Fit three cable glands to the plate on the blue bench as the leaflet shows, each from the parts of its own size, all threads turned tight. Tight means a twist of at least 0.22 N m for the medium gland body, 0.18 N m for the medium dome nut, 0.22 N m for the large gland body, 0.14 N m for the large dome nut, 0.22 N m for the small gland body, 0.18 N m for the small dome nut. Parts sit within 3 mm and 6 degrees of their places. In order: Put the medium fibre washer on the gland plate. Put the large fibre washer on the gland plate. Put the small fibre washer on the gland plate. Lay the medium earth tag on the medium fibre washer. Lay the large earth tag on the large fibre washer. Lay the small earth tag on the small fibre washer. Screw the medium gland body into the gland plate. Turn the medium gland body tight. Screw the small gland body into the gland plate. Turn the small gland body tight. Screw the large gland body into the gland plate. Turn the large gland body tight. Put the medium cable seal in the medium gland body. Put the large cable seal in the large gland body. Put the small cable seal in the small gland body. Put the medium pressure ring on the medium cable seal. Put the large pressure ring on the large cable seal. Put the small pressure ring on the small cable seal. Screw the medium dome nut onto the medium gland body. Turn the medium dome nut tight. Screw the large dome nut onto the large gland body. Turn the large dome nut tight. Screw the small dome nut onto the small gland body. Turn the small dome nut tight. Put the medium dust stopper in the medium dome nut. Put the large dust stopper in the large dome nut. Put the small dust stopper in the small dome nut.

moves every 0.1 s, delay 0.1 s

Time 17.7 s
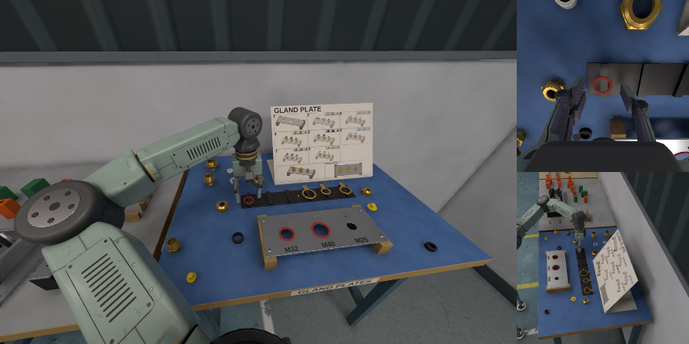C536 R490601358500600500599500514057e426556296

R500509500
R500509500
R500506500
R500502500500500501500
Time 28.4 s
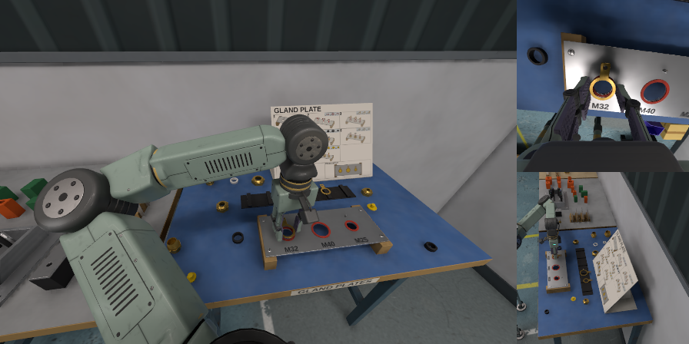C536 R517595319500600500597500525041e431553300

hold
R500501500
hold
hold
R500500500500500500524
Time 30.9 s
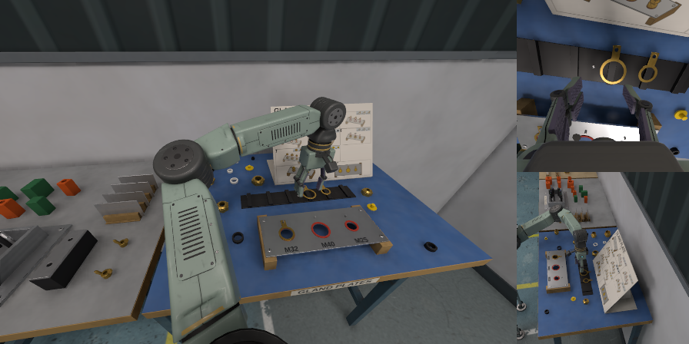C536 R543598363499600499596501527065e464553324

R506515511501499499500
hold
hold
R500500500501500500500
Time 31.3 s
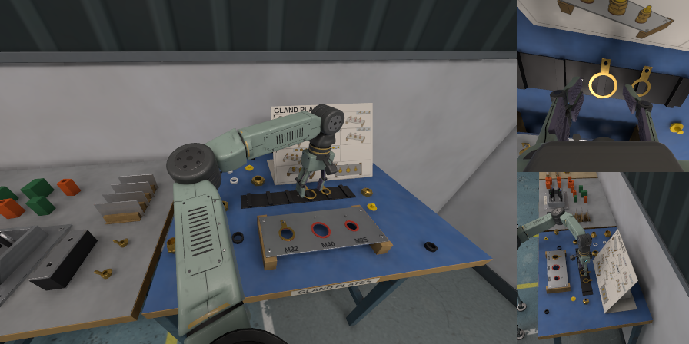C536 R545602366500600499596500527065e465555326

hold
R500504501
R500507500
R500509500
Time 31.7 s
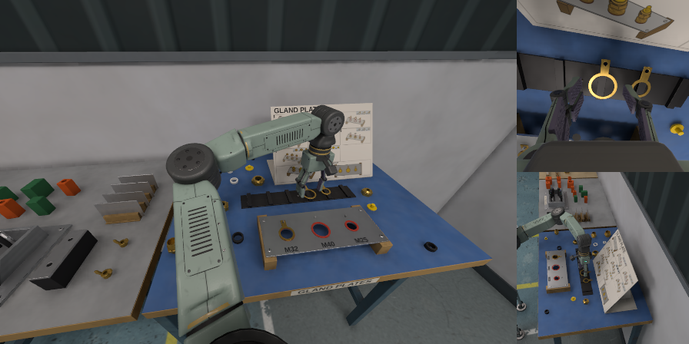C536 R545603366500600500596500527065e465555326

R500507500
R500504500
hold
hold
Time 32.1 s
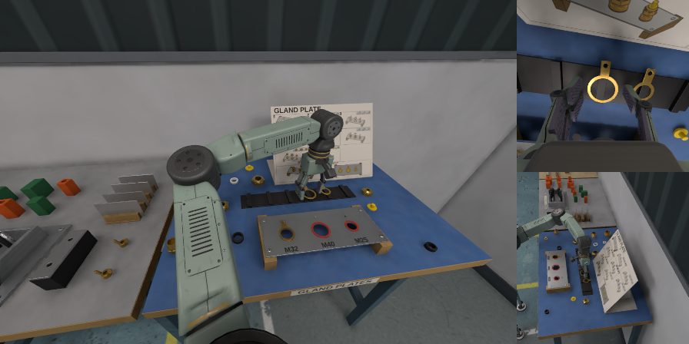C536 R545605366500600500596500528065e465556326

R500500500500500500481
hold
hold
hold
hold
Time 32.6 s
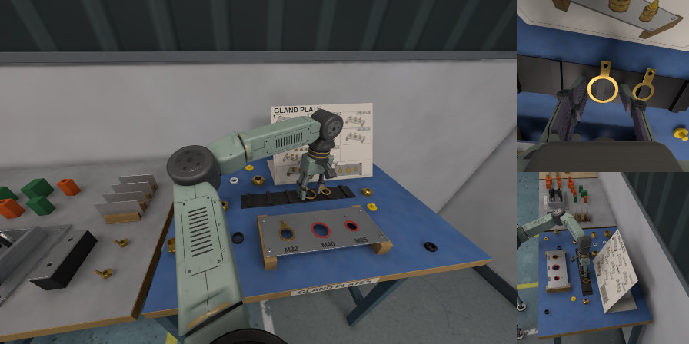C536 R545605366500600500596500528049e465556326

hold
R500499500500500500495
R500492500
R500483498
R499475488
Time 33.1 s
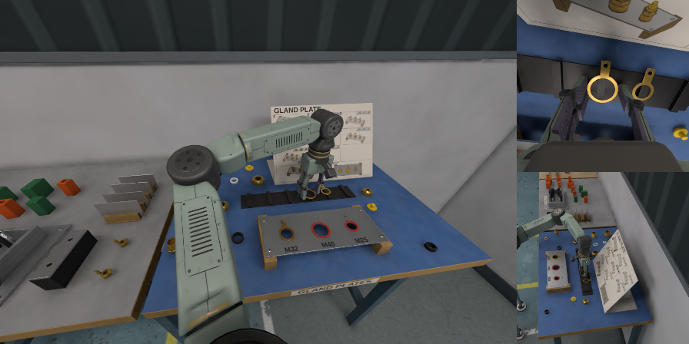C536 R545603366500600500596500528049e465555326

R498473476500501500500
R497479463
R496486454500502500500
R495492449
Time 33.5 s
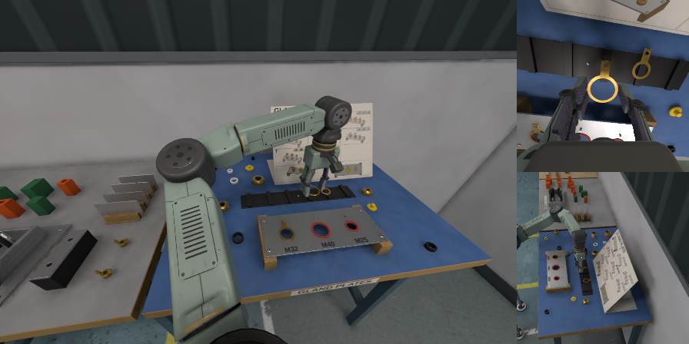C536 R544593352500600501597499526049e460549321

R495494448
R495496448499501501500
R496499449
R497504457499501500500e490495491
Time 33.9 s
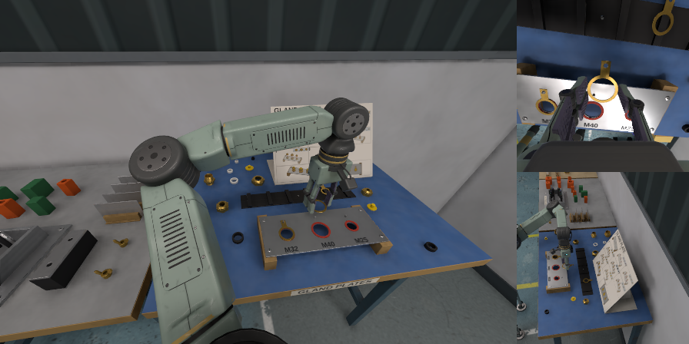C536 R542591333500600502597500525049e454546317

R497507468e492498494
R498506482e496500497
R500503494499501500500e499501500
hold
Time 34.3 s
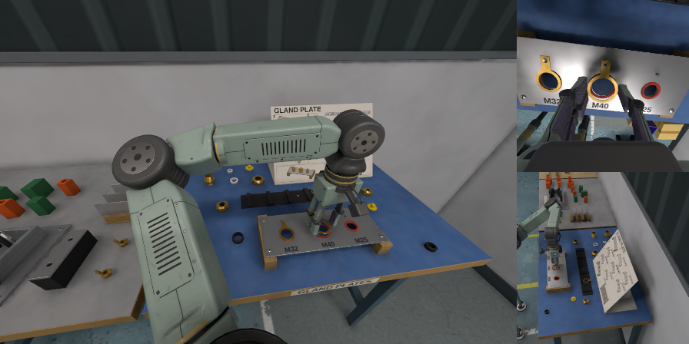C536 R541593322500600501597500524049e452545315

hold
R500503501500499500500
R500506501499498500500
R500507501
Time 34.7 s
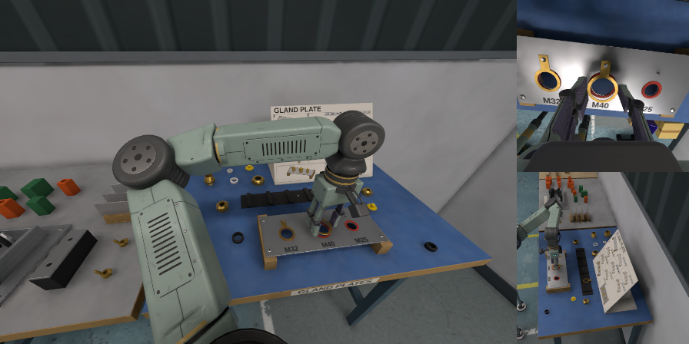C536 R541594322500600500597500524049e452546315

R500505500
R500503500
hold
hold
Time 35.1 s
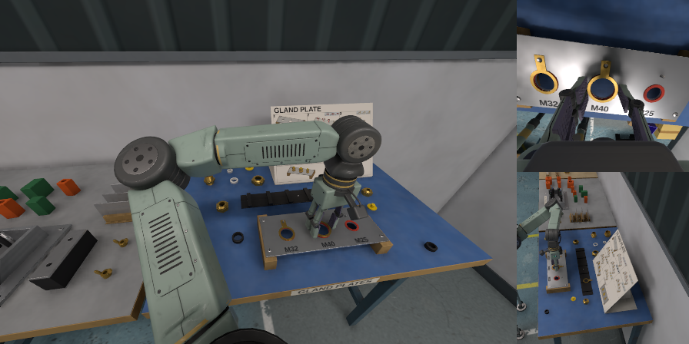C536 R541596322500600500597500525049e452547315

hold
R500500500500500500510
R500500500500500500508
hold
hold
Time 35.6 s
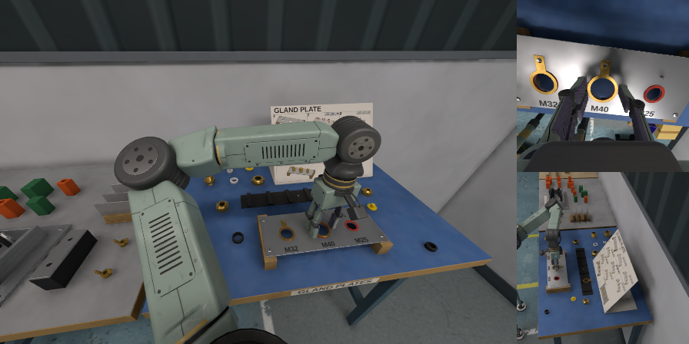C536 R541596322500600500597500525056e452547315

R500496500
R500488500
R503484507
R509486520500501500500
